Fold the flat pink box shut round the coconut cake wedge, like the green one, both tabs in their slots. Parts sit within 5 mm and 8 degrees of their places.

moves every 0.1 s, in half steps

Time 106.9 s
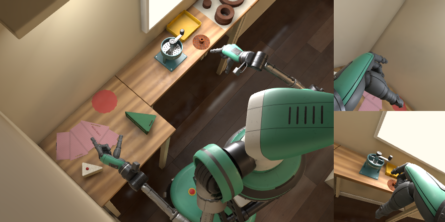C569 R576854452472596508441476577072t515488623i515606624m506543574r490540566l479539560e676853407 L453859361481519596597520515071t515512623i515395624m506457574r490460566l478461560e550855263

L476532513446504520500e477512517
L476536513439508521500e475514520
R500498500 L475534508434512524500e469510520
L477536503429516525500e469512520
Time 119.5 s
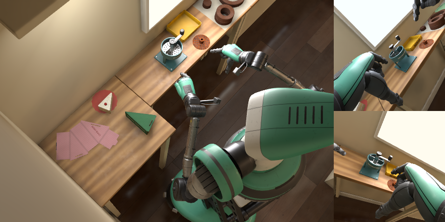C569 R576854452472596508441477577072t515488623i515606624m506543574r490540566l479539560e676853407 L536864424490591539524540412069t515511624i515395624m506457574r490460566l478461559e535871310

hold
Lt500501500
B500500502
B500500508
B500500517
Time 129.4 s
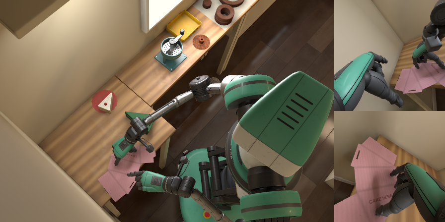C569 R469903351503600495421499439064t516492623i515598626m506543575r490540567l478539560e555857418 L491864319460591509589540480072t515512623i515394624m506457574r490460566l478461559e592871266

Rt501503501i500494502
Ri500494502
Ri500493501
Ri501494501
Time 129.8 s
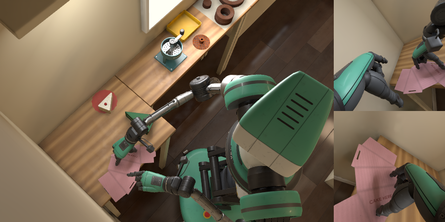C569 R470903351503600494421499438063t515492624i515596626m506543575r490540567l478539560e555857418 L491864319460591509589541480072t515512623i515394624m506457574r490460566l478461559e592871266

R506510500499500496500i501496501 L500504506t500495501i500503501
R503510503490500490500i501496501 L506524531501496504500t500490502i500508502
R501512504482500482500 L514546559501492507500t500486501i500511501e518506516
R500512506476500479500i501497500 L518556575501492510500t500488500i500513500e511504508
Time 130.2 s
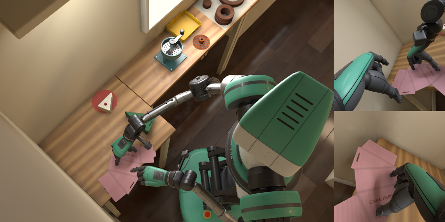C569 R469903351510598486421499439063t515492624i515596626m506543575r490540567l478539560e554857418 L493870327457590508589543483056t515502625i515404625m506457574r490460566l478461559e594871268

R500514506477498480500 L517558576500492511500t500493500i500512494e503502508
R503514503484498487500i501498500 L516560578503492511500i500506496e493500513
Ri501497501 L517560576503492511500t500500497i500504493e480500511
L520562568501492510500t500498496e490502521
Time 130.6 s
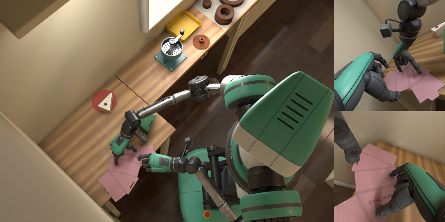C569 R469903352517596477421499438063t516492624i516596626m506543575r490540567l478539560e553856418 L496882343450586506585551489045t516496624i515415619m506457574r490460566l478461559e593872270

Rt500504501i500496501 L523566557501492507500t500495492e510504530
L527570538501496504500t499496493
L528568520t500497499i500503499
L517544506t500501501i500500499
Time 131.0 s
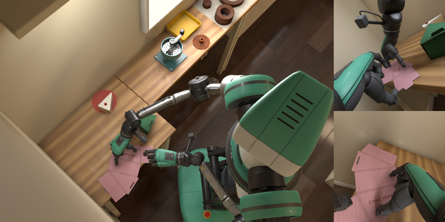C569 R469903352517596477421499438063t516492624i516596626m506543575r490540567l478539560e553856418 L501896350447585505584553492039t515491618i515417616m506457574r490460566l478461559e596872275

Rt500503500 L506518500t500500498
hold
Rt500504500
hold
Rt499504501 Li500500501
R504512499
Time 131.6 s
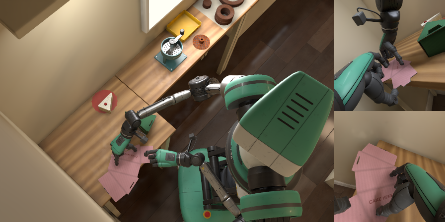C569 R469903352517596477421499438063t516492623i516596626m506543575r490540567l478539560e553856418 L501897350447585505584553492040t515491615i515415617m506457574r490460566l478461559e597872275

Ri500496501 L496498499
hold
hold
Ri500497500
Ri500498500
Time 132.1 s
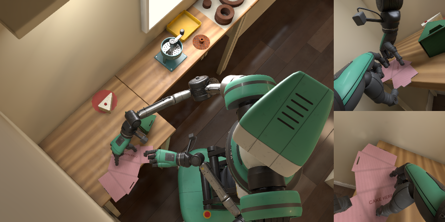C569 R469903351517596477421499438063t516492623i515596626m506543575r490540567l478539560e553856418 L501897350447585505584553492040t515491615i515415617m506457574r490460566l478461559e596872275

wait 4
Rt499504501i500497501
Ri500496501
hold
Rt498504500
hold
Ri499497500
L499508501
Ri500497500 L494528500
